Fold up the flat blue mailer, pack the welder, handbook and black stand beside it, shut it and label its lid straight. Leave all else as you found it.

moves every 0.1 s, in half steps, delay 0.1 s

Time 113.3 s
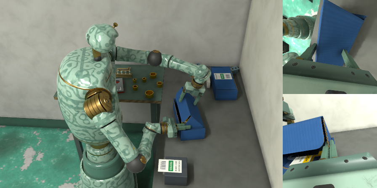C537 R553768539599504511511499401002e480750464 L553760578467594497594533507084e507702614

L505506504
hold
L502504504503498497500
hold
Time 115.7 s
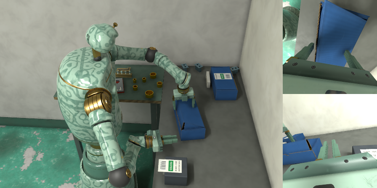C537 R532761510599503513513500401014e465735435 L546770578503600500600497507105e502709636

L485528503
L487528502500500506500
L492520503
L495504503
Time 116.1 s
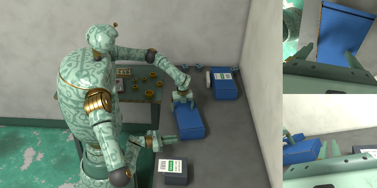C537 R532761510599504513513500401014e465735435 L545773578501600500600499507104e502711636

L496486502
L497448500
L497418500
L497436500
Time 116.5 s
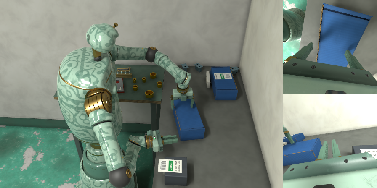C537 R532761510599503513513500401014e465735435 L544764578500600500600500507104e503705637

hold
L500498500
hold
B500500499
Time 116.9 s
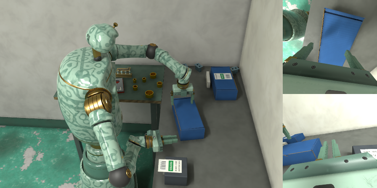C537 R532761510599504513513500401014e465735435 L544761578500600500600500507104e503703637

B496500490
B490499473
B483499455
B479499442
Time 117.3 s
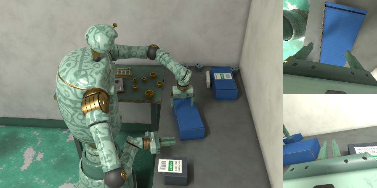C537 R523762499600504504504500400014e453735431 L542761566500600500600500498104e505703631

B476499437
B477499437
B479500444
B485500458
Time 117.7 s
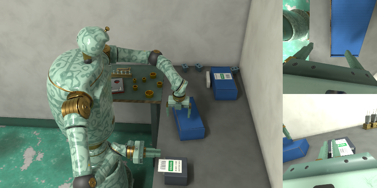C537 R503761481599503487487500401014e422735426 L533760543500600500598500481104e509703613

B491499477
hold
hold
hold
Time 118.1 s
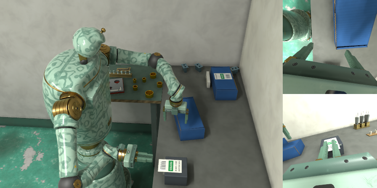C537 R500762479599504485485500401014e415735426 L532761541500600500598500479104e509703609

hold
hold
hold
R500500500497500500512
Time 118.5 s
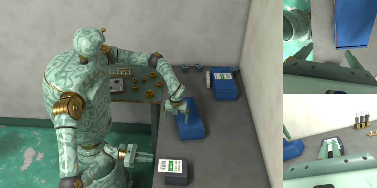C537 R500761479599504485485500401014e415735426 L531761541500600500598500479104e509703609

R499498502492498501500
R499498502483494501500
R499498502472492502500
R500498500463490503500
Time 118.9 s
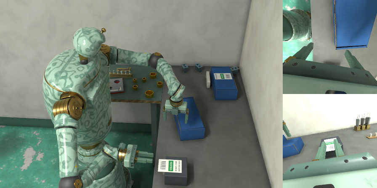C537 R500761479599503488488488401026e415734425 L531761541500600500598500479104e509703609

R500496500462490502500
R499498502462488502500
R499498502461488503500
R497498500461490503500e509476487
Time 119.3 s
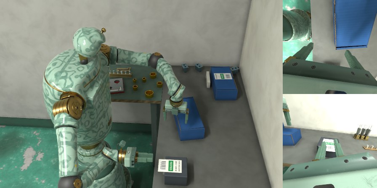C537 R500761479600503496497457410026e416730422 L531761541500600500598500479104e509703609

R499498502463490503500
R499498502463488503500
R499500502461488503500
R499500502461490503500
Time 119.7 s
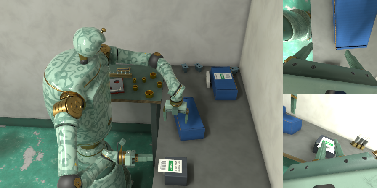C537 R500761479600505503505433426026e417725420 L531761541500600500598500479104e509703609

R500502500462490502500
R499504502463490503500
R497508500463488503500
R497508500461488503500
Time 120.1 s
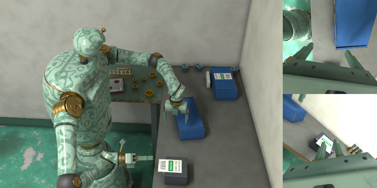C537 R500762479599509509512416447026e417722418 L531761541500600500598500479104e509703609

R498508499461490503500e509482492
R499508502463490503500
R499508502462488502500
R497508500461488503500
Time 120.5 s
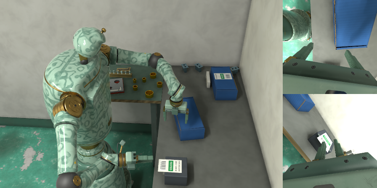C537 R500764479598514513517405474026e418719417 L531761541500600500598500479104e509703609

R498508499461490503500
R498508499463490503500
R498508499469492502500
R497506500475494502500
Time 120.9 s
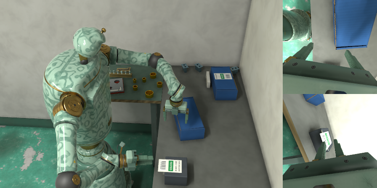C537 R500766479597519515520402497026e419716416 L532761541500600500598500479104e509703609

R499502502486496501500
hold
hold
R521524497500500500496
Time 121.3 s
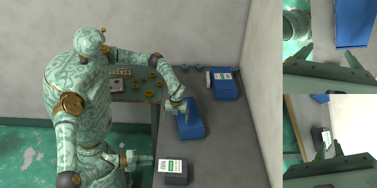C537 R500766479597521516520402504026e419716416 L531761541500600500598500479104e509703609

R544546495
R556542496e543522518
R551524496
R533508499
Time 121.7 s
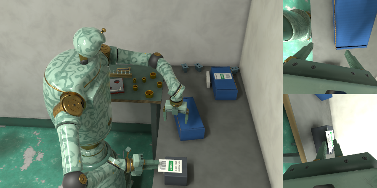C537 R511774478597521516520402504022e426720419 L532761541500600500598500479104e509703609

hold
R500498500
R498500499500500500478
hold
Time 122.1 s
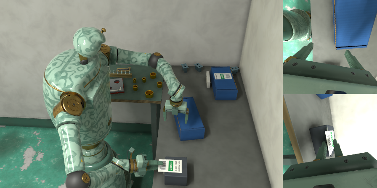C537 R511774478597521516520402504010e427720419 L531761541500600500598500479104e509703609

hold
hold
hold
hold
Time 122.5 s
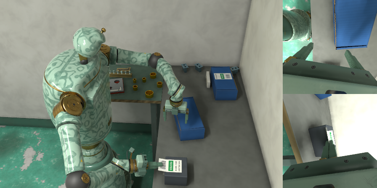C537 R511774478597519516519402502000e427721419 L531761541500600500598500479104e509703609

R493492502 L521494537500494500460
R487476502 L544490575500488500460
R484448507 L557486596500484500460
R483432514 L556486598500482500460
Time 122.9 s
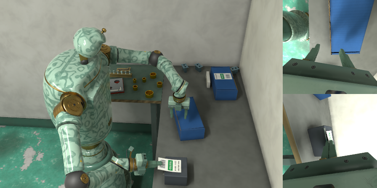C537 R510769478597521516520402503000e425718417 L539759553500600500599500486047e508702618

R497438534500498500500 L557486596500482500460
R515454560500496500500e536506513 L560488599500482500476
R530474586500494500500e565528532 L560488599500484500500
R538490601500494500500e580544548 L558488599501484498500
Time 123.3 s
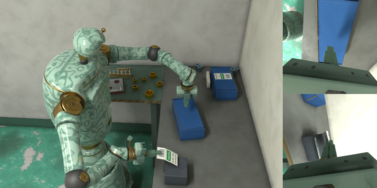C537 R513759493596521519520402504000e431718419 L554756576499600500600501500000e506700629

R543498607500494500500e583550560 L556486595501484498500
R543498607500494500500e581546569 L551486585500484500500
R543496607500494500500e575540575 L533492554
R543498607500494500500e570534578 L512498520
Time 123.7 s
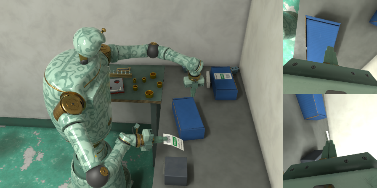C537 R523758515595521522520402505000e448728433 L563755590499600499600501508000e505699633

R541498606500494500500e566528583 L500498500501500498500
R543498607500494500500e564524586
R543498607500492500500e557518588
R541498609500492500500e551510591
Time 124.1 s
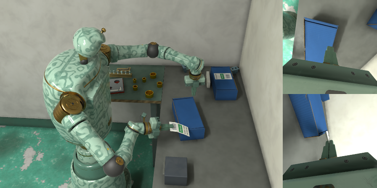C537 R531758535594521526520402506000e461733451 L563755590500600500600500509000e505699633

R541498606500494500500e547504593
R542498604500494500500e543500594
R543498607500494500500e538496598
R541498603500494500500e532490595
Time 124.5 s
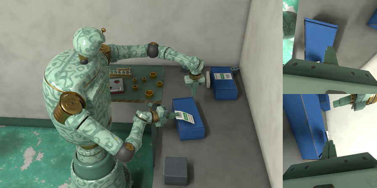C537 R541758560593520531519402507000e470734471 L563754590500600500600500509000e505699633

R534498590500494500500e525488585
R525500566e515488563
R515500534502498501500e507492535
R505500510502498501500
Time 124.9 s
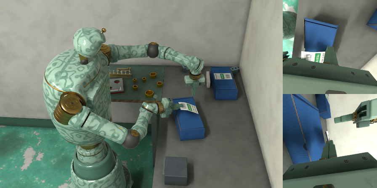C537 R546758572592521533519402507000e474732486 L563754590500600500600500509000e505699633

hold
hold
hold
R499498502
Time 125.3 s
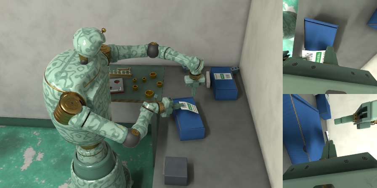C537 R546758572592521533520402507000e474731485 L563754590500600500600500509000e505699633

R497508500
R496524499
R493538499 L499506486
R493538499 L498518462
R491536498 L499534439
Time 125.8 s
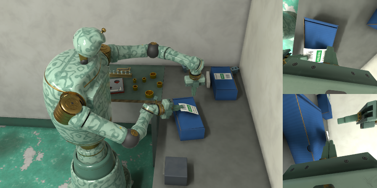C537 R545764572592521533520402507000e472734486 L563756586500600500600500509000e506700631

R491532498 L499548421
R493524499500502500500 L500558429
R494510500 L499562452
L498556477
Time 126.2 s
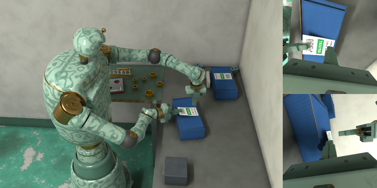C537 R544769571592521533520402506000e470737488 L563766573499600500600501509000e507706619

L498540493
R500498500500500500510 L498520499
R498494499
R498494499
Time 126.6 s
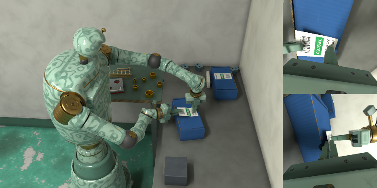C537 R544769572592521533520402506010e470737488 L562772572500600500600500509000e507708617

R498494499
R488496498
R466494497e495506485
R461490475 L494494500500498500514
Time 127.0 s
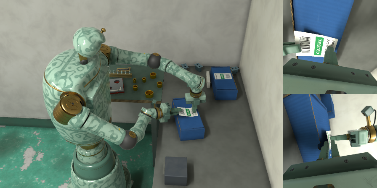C537 R542768571592521533520402507010e470738486 L562772572500600500600500509000e507708617

R484482436 L486474498
R504476406 L460464495501500498528
R511472394e499470399 L423474492
R509474397e495464404 L419500494
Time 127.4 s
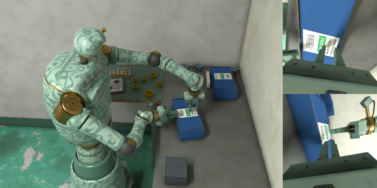C537 R539763554592521533520402507010e469735469 L554768571501600500600499509028e506706625

R510476398e488462409 L454518498
R509480418 L487528500
R505490457 L498532499
L499510504499500502512
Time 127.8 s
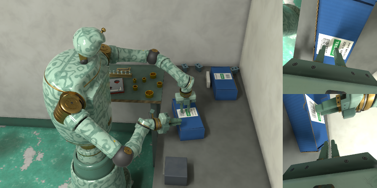C537 R540760538592521533520402507010e466729454 L548773570500600500600500509028e505709628

L497468513
L496444533
R500498500 L492434559
L488440582
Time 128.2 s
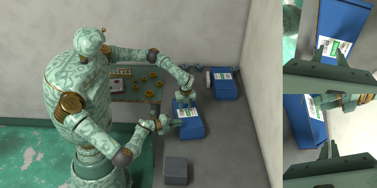C537 R540760538592521533520402507010e466729454 L547764577500600500600500509040e503704635

L488444597
L488452597
L487458589
L490470565
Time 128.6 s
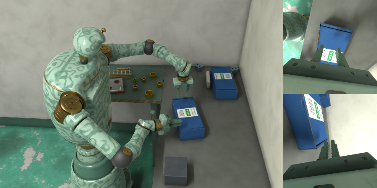C537 R541760539592521533520402507010e466729455 L546755594501600500600499509040e496698650

L495486530
L499496507
hold
hold
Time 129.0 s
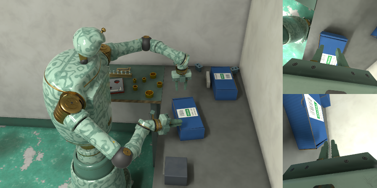C537 R541760538592521533520402507010e466729454 L545752600500600500600500509040e495697653

R498476462500500500530 L499494523
R498452422 L499490544
R501436401e474440410 L497486553
R500442411e472440421 L497488550
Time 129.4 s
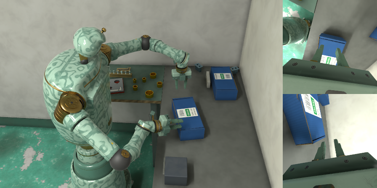C537 R540754528592521533520402507040e463722443 L545751606500600500600500509040e492697657

R501464443 L498492533
R501484477
hold
L500500500
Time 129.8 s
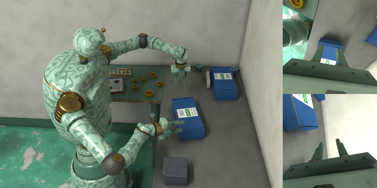C537 R540747519592521533520402507040e460717437 L545749611500600500600500509040e490696659

hold
hold
hold
hold
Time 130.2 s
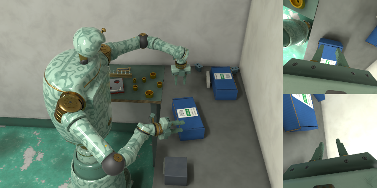C537 R540747519592521533520402507040e460717437 L545749612500600500600500509040e490696659

hold
hold
hold
hold
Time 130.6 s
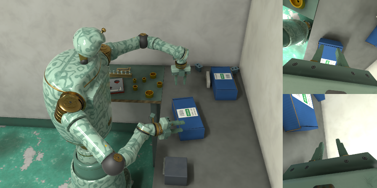C537 R540747519592521533520402507040e460717437 L545749611500600500600500509040e490696659

done
